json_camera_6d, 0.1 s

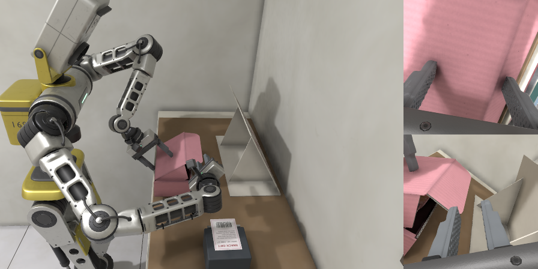R 4 90 1052, -10 -41 91, 67 -70 -25, 26. L -152 97 1180, 63 64 45, -77 57 28, 80. Base. Camera 808, 6 -85 -52
{"right": {"position": [0.004, 0.090, 1.052], "rotation": [-0.733, -0.586, -0.346, 0.673, -0.697, -0.247], "gripper": 0.026}, "left": {"position": [-0.152, 0.097, 1.180], "rotation": [0.074, 0.525, -0.848, -0.774, 0.566, 0.283], "gripper": 0.080}, "base": [0.000, 0.000, 0.000]}

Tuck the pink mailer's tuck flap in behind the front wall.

{"right": {"position": [0.005, 0.074, 1.078], "rotation": [-0.700, -0.631, -0.333, 0.703, -0.691, -0.167], "gripper": 0.026}, "left": {"position": [-0.151, 0.096, 1.181], "rotation": [0.073, 0.525, -0.848, -0.777, 0.563, 0.282], "gripper": 0.080}, "base": [0.000, 0.000, 0.000]}
